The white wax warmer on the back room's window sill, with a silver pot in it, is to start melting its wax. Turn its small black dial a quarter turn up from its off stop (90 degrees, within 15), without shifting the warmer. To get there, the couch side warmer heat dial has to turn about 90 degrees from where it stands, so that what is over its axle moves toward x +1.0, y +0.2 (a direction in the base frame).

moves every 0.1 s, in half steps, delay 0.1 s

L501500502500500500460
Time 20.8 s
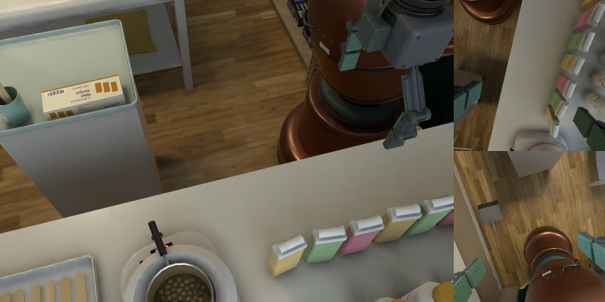C559 R504634456500600500473500596138e516591540 L547617346499600500527500404138e614594388

L485510500492506502460e509506491
L462526500480516505460e519518474
R501500502 L438542500470526507460e523530459
L423552501464530508460e519532460
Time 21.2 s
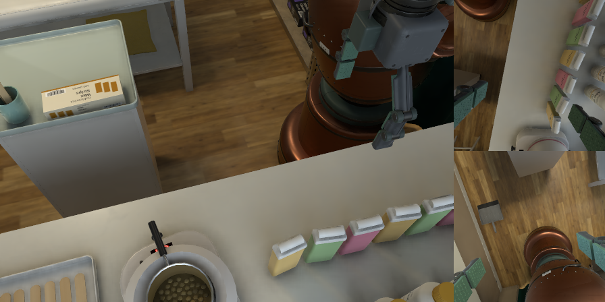C559 R504634456500600500473500596138e516591539 L544620346498600494523495403122e615595387

L414558500462530509460e513528465
L411560498460530510460e504532461
L407564495461532512460e500532462
L406568493461532512460e493532461
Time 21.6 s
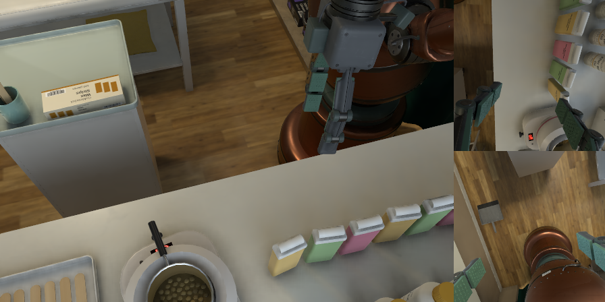C559 R504634456500600500473500596138e516591540 L530629346491596473507474404086e617599381

L405570489463532511460e488536459
L404570488460532510460e482534462
L405570485461532512464
L406574482461532512500
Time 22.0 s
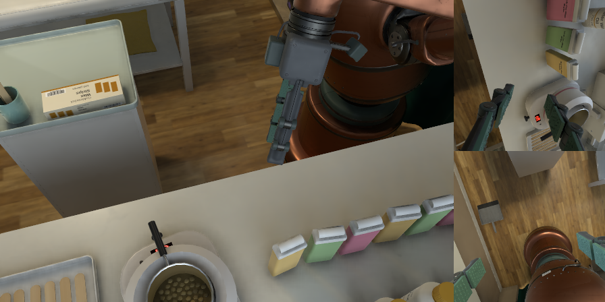C559 R504634456500600500473500596138e516591540 L514641344481587455492453412050e615604375

L407574481463532511500
L411572480462532509500
L414570476462532509500
L417568475460532510500
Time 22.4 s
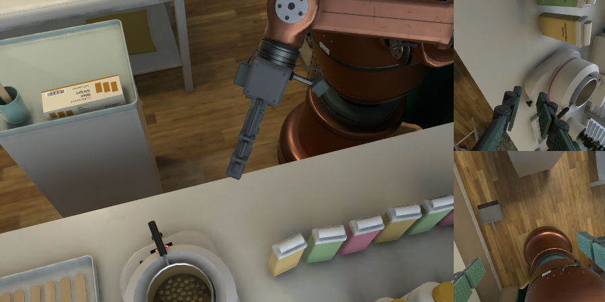C559 R504634456500600500473500596138e516591540 L499653341468575442480435427027e611607372

L423566472461534512500
L427564472461534512500
L432560472461534512500
L439556473460532510500
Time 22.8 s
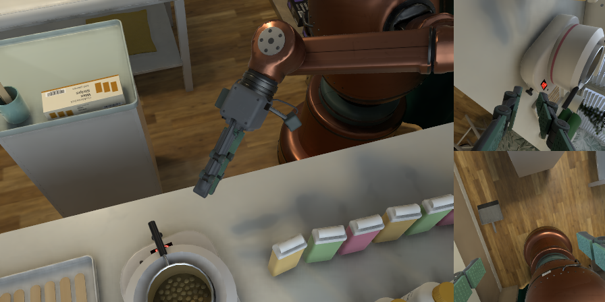C559 R504634456500600500473500596138e516591540 L486664337453559435472420447027e606610370

L444550475460532510500
L451546476462532509500
L461538478467530509500
L472530482470526507500
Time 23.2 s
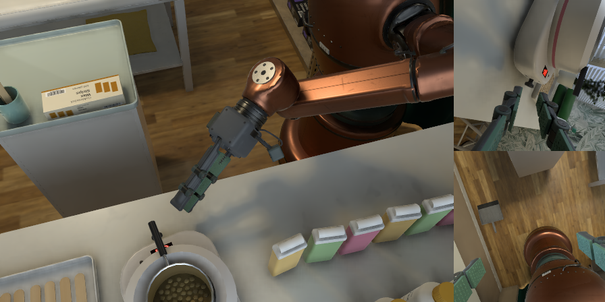C559 R504634456500600500473500596138e516591540 L476672333439542433469409472027e601615366

L483520488478518506500
hold
hold
L499498498498502501500
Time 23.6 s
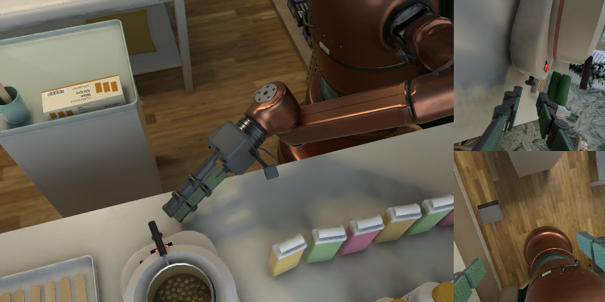C559 R504634456500600500473500596138e516591540 L473675331431532435470406485027e601620362

hold
hold
L487508482
L472516464501500497500
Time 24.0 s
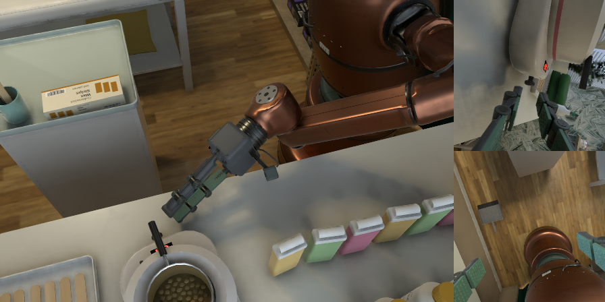C559 R504634456500600500473500596138e516591540 L473675331431532435470406486027e601621362

L464520455
L463518460
L474512472
L481506482
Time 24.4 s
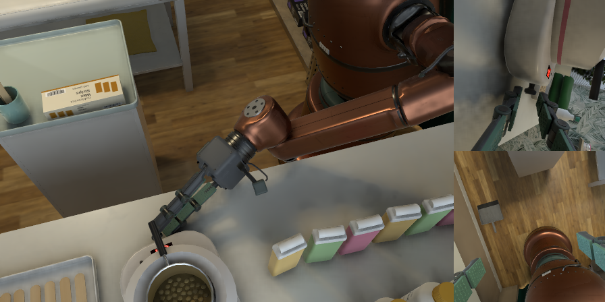C559 R504634456500600500473500596138e516591540 L468678324431533435469406485027e595620364

L489504492
hold
hold
hold
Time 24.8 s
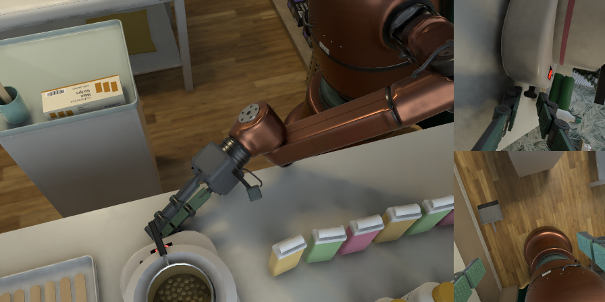C559 R504634456500600500473500596138e516591540 L466679322431533436469406485027e592620364

L502498499500500500473
hold
hold
hold
hold
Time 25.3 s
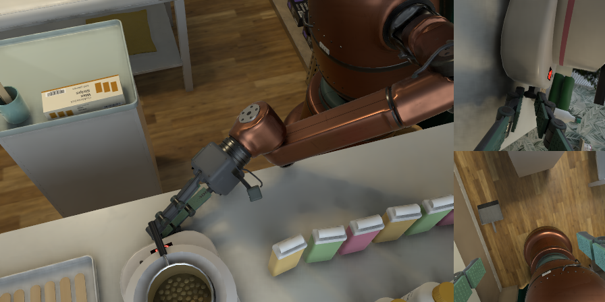C559 R504634456500600500473500596138e516591540 L466679322431533436469406485020e592620364

hold
hold
L501498502503500492500
L500496500508500483500e498486510
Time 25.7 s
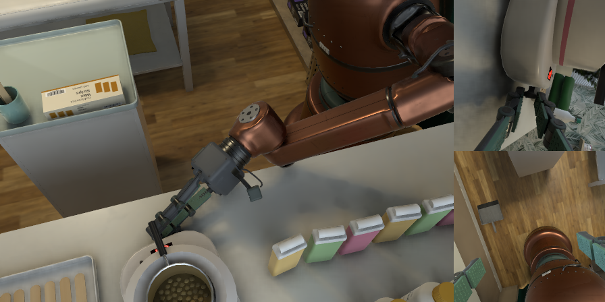C559 R504634456500600500473500596138e516591540 L466679322431533436469406485020e592620364

L500494500512500474500e493476519
L500494500514500469500e488476521
L498496501514500469500e480472527
L498496501515500466500e471472531
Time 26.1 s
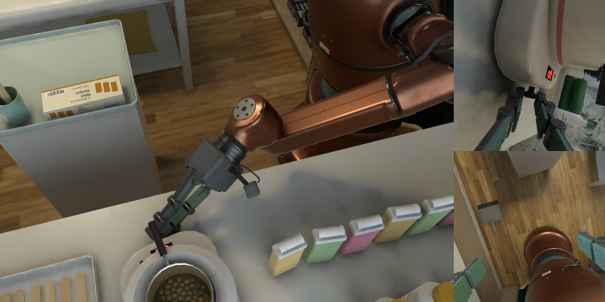C559 R504634456500600500473500596138e516591540 L466679322436545438457412480020e592617367

L498496501515500466500e464476532
L498496501514498465500e458486528
L499498498514498465500e456496523
L499498498514498465500e450508517
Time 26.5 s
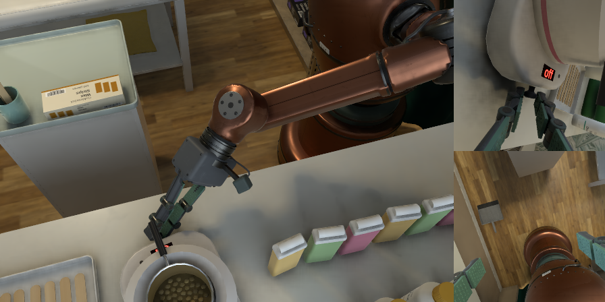C559 R504634456500600500473500596138e516591540 L465678322447563444440425472020e586612372

L499498498515500466500e447516514
L498498496515500466500e442524512
L498498496513500467500e438538505
L496498497512500470500e439556493
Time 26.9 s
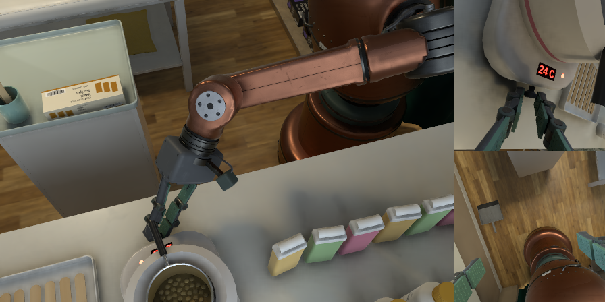C559 R504634456500600500473500596138e516591540 L465678322461578450426442466020e577615375

L497498499510500478500e453560484
L499498498508500483500e466558483
hold
L501500497503500496510
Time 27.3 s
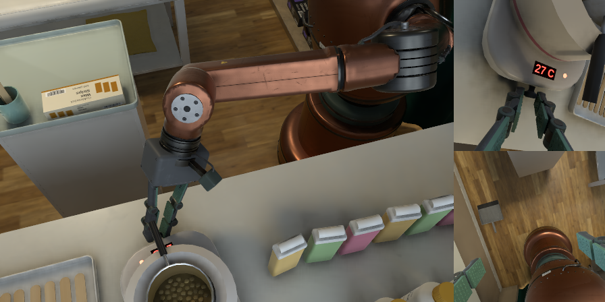C559 R504634456500600500473500596138e516591540 L464677322474586456418456462020e568623374

L501500497500500500507
hold
hold
L499496503499500503500
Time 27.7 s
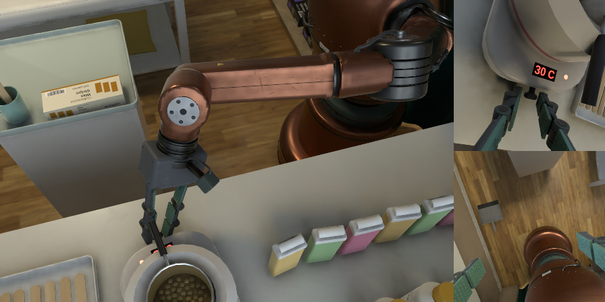C559 R504634456500600500473500596138e516591540 L464678321476587457418458462027e567626373

L501496502495500509500
L502498504491500518500
L504500503485500529500
L504502505482500537500
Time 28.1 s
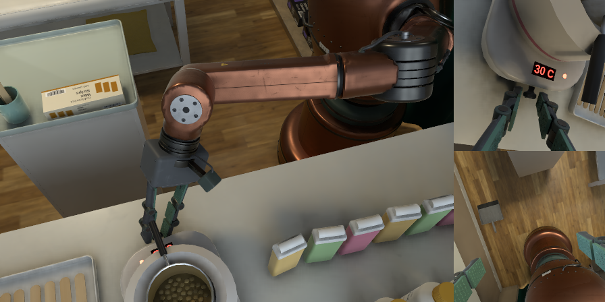C559 R504634456500600500473500596138e516591540 L464677321473585455419454463027e570625371

L506502504482500542500e588516448
L504504505482500542500
L504502503482500542500
L504504503482502542500
